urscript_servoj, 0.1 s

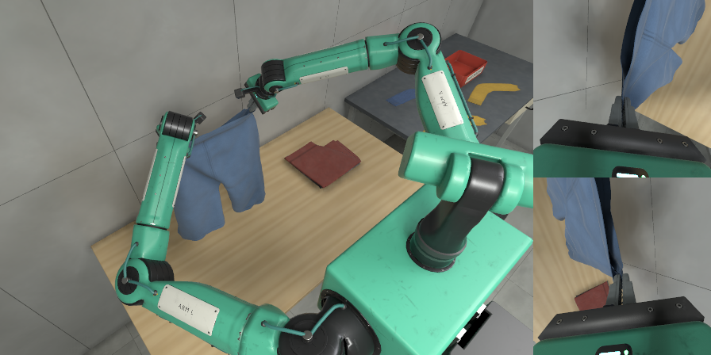R joints 122 25 -125 86 -89 54 -28, 767 -147 571, 55 1 -83, 83 -1 55, 3. L joints 74 26 -54 85 -134 93 -46, 775 160 547, 55 0 -83, -83 1 -55, 4. Torso joints 896. Base. Camera 7 396 1287, 51 -41 -76, -63 -78 -1
servoj([2.1277, 0.4327, -2.1863, 1.5077, -1.5604, 0.9344, -0.4813]) # right
rq_move(247) # right
servoj([1.2909, 0.4456, -0.9433, 1.4922, -2.3397, 1.6261, -0.8068]) # left
rq_move(247) # left
set_torso([0.896])
set_base([0.000, 0.000, 0.0000])

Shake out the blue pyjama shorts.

servoj([2.0882, 0.3948, -2.1986, 1.4096, -1.5709, 0.8886, -0.5150]) # right
rq_move(245) # right
servoj([1.3051, 0.4135, -0.9594, 1.3888, -2.3784, 1.5419, -0.8475]) # left
rq_move(243) # left
set_torso([0.895])
set_base([0.000, 0.000, 0.0003])
